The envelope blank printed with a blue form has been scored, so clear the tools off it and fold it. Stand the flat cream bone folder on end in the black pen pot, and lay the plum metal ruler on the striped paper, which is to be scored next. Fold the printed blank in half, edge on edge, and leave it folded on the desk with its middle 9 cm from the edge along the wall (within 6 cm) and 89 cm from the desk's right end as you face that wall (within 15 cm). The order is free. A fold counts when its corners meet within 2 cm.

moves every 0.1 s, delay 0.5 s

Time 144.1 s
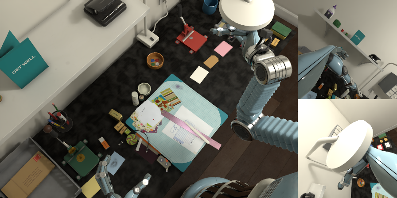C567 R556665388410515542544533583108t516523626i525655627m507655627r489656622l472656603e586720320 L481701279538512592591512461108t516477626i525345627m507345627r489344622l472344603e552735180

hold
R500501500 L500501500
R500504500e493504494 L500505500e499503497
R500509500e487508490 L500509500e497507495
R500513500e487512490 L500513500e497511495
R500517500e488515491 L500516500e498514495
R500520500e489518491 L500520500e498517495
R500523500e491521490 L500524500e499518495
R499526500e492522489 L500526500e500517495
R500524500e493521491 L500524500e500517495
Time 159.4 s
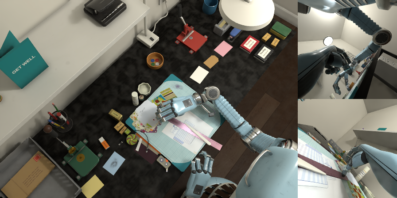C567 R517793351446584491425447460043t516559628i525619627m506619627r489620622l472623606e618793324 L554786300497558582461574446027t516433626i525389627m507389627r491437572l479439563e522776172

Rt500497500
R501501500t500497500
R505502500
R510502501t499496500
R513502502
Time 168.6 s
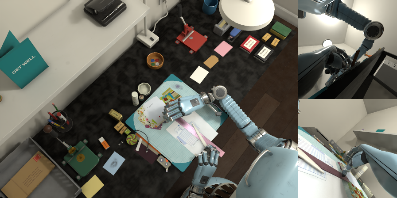C567 R525793352446584491425447459044t516559627i525619627m506619627r489620622l472623606e624793323 L565800313499545589462582458003t517415624i525396627m507396627r491438569l479439560e533791188

Lr500500496l500500497
L500502500r500499497l500499497
Rt501497500 L500499499
L500497499r499498499l500499498
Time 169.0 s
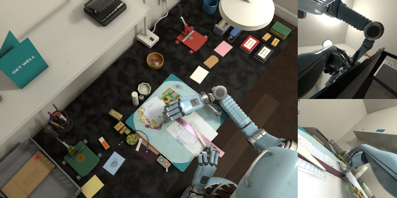C567 R525793352446584491425447459043t516559627i525619627m506619627r489620622l472623606e624793323 L565800313499545589462582458001t516414624i525397627m506396627r491438564l479439556e533791188

L501495499i499505499m500507498r499498499
L501493499t501497499i500503499m500504499r499498499
Rt500497500 L500493499t500498499i500502499r500498499
L498491499500501499500
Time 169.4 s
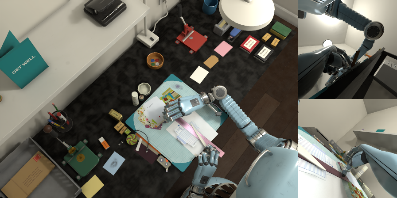C567 R525793352446584491425447459043t516559627i525619627m506619627r489620622l472623606e624793323 L565800313499545589462582458001t516414624i525397627m506396627r491438560l478438552e533790187

L497488499499503499500t501494497i499505499m500506499
L496484499498504498500t501494498l501500500
L495478499498506498500
L494476498499506498500
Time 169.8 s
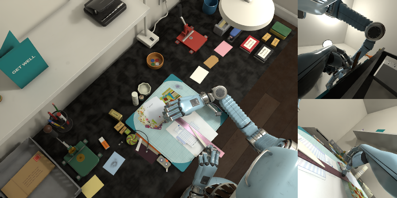C567 R525793352446584491425447459043t517559627i525619627m506619627r489620622l472623606e624793323 L565798312498546589461582457000t516415624i525398627m506398627r490436558l478437551e532790186

L494479498499505498500
L496485499499504499500
Rt500497500 L498492500
L500498500
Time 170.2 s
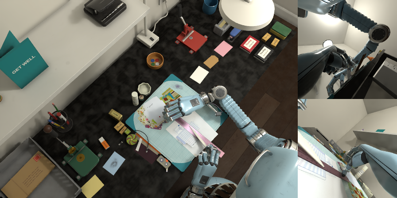C567 R525793352446584491425447459044t516559627i525619627m506619627r489620622l472623606e624793323 L564792312504548588461582457000t516415624i525399627m506400627r491435558l478437551e525787186

hold
hold
R506496506t500504500i500495500m501495500r500495500l500495500 L491494500500498500500
R514488512t500505499 L480486501499497500500
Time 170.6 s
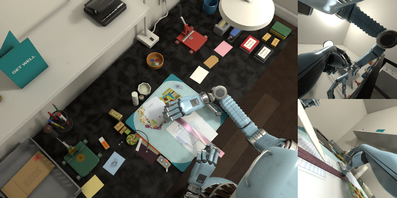C567 R525793352446584491425447459044t516559627i525619627m506619627r489620622l472623606e624793323 L562783311511549586460582459000t516414624i525399627m506400627r491435558l478437551e517783187

R525480512499499500500i500495500m500495500r500495500l500495500 L471479501499496500500m500504499
R534478508499496500500t500504499i500497500r500497500l500497500 L464475501498494501500t501494497
R539480499498492500500t500502500i500497500m500498500 L460473503498492501500t501493497i499505499m500505499
R542484491496489499500i500499500m500499500 L458474505498491499500t501492497i499506499
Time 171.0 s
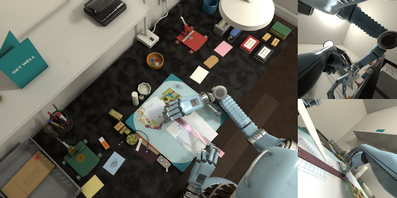C567 R526793352446584491425448459044t516559627i525619627m506619627r489620622l472622606e625793324 L562783311511549587460582459000t516414624i525399627m506400627r491435558l478437551e517783186

R543486485495488498500r500499500 L457477509496490498500m500506499
R542488481495488498500t500498500i500502500m500502500r500501500l500502500 L457478512495488498500t501491496
R540490476496489499500 L457479514496487498500i499506498
R537493471495490499500 L457480514496487497500
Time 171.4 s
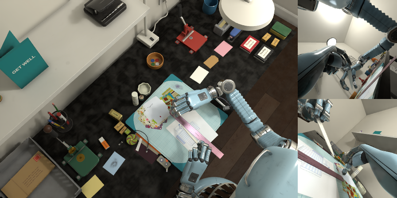C567 R538784356447584488427447457031t516566627i525613627m506613627r489614622l472616606e633790328 L547773312504552586463580453000t516414624i525399627m506400627r491435558l478437551e512777184

R533496465495492500500 L456480514495486497500
R529499462495493501500 L456480514495486497500
R526500461495494501500 L456479513495486497500
R522501463495495500500 L457480514495485496500
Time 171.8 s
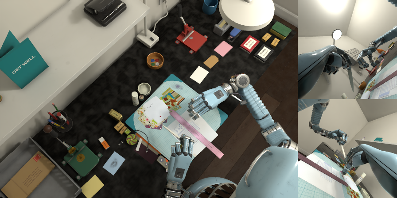C567 R557778348451583474434445449032t516565627i525613627m506613627r489614622l472617606e643787327 L528763316493557582473578443000t516414624i525399628m507400628r491435558l478437551e509777186

R517501471496496500500 L459481513496484495500e501513538
R511501481497497501500 L461482511496483495500
R506500490 L465484510496483494500
R502500497499499500500 L468486509497483494500
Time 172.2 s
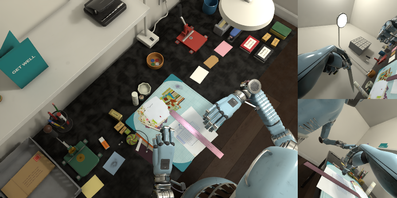C567 R571777332454581464440441445033t516564627i525614627m506614627r489615622l472618606e653788316 L508755323481565574489573433000t516414624i525399627m507400628r491435558l478437551e506779195

L470487509497483494500
L472488509497483494500
L472487508497483494500
R500500499 L472487508497483494500
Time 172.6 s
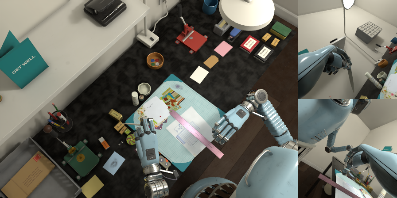C567 R578777321455579458443438446033t516564627i525614627m506614627r489615622l472618606e657789308 L489747328470572563511568428000t516414624i525399627m507400628r491435558l478437551e505783212

L472487509496483494500
L472488509496484494500
L472487508497484494500
L471487508497484494500
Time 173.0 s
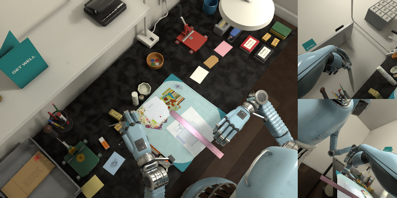C567 R578777320455579457443438446033t516564627i525614627m506614627r489615622l472618606e657789308 L476741331463578551535562430000t516414624i525399627m507400628r491435558l478437551e504782230

L471487509496484494500
L471488509496483494500t501493497m499506497
L471488509496483494500
L471487509497484494500
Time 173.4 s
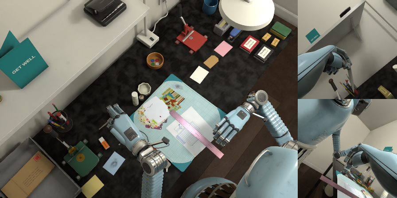C567 R578777320455579457443438446033t516564627i525614627m506614627r489615622l472618606e657789308 L463736334461584537557554438000t516414624i525399627m507400628r491435558l478437551e502775247

L472487508497484495500
L472487508496484495500
L472488508496485494500
L474489508497486495500
